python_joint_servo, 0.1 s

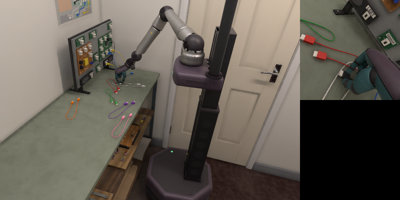R joints 56 74 30 93 142 7 150, 546 -203 875, 4 -6 -100, 97 26 2, 6, tips 15 30 124, 16 58 125, 6 44 66, -9 41 58, -21 40 53. Torso joints 864. Base. Camera 144 1252 1667, 9 -84 -53, -99 -15 7
arm.servo_j([0.976, 1.291, 0.530, 1.629, 2.482, 0.118, 2.619])
arm.gripper.move(0.006)
arm.move_thumb(0.015, 0.030, 0.124)
arm.move_index(0.016, 0.058, 0.125)
arm.move_middle(0.006, 0.044, 0.066)
arm.move_ring(-0.009, 0.041, 0.058)
arm.move_little(-0.021, 0.040, 0.053)
torso.move(0.864)
base.move(0.000, 0.000, 0.000)

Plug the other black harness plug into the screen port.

arm.servo_j([0.962, 1.219, 0.528, 1.713, 2.465, 0.084, 2.599])
arm.gripper.move(0.000)
arm.move_thumb(0.016, 0.043, 0.121)
arm.move_index(0.018, 0.047, 0.122)
arm.move_middle(0.006, 0.044, 0.063)
arm.move_ring(-0.010, 0.041, 0.058)
arm.move_little(-0.021, 0.040, 0.052)
